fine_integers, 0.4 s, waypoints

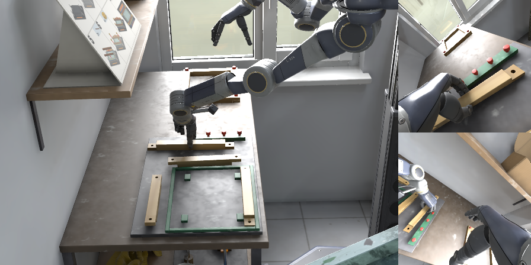R 432 -231 338, 0 0 -100, 100 0 0, 96, tips 15 -12 123, 21 106 124, 4 106 125, -13 107 122, -28 104 102. L 570 -67 37, 0 0 -100, -8 100 0, 25, tips 15 -27 124, 24 -66 125, 7 -67 125, -10 -40 63, -21 -39 57. Base. Camera 285 1625 1049, 13 -86 -50, -99 -12 -5
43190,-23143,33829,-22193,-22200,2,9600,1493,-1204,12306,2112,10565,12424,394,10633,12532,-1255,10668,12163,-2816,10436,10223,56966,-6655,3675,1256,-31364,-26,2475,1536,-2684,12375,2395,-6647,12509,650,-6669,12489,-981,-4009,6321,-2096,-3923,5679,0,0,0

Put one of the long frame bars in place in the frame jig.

43162,-23144,33840,-22203,-22207,-3,9600,1492,-1200,12307,2112,10562,12425,393,10631,12533,-1256,10666,12164,-2816,10434,10224,57150,-6420,6787,1588,-31347,-38,1006,1709,-4582,11802,2262,-5606,12218,623,-5673,12095,-978,-4011,5920,-2092,-4001,5334,-3,-7,1
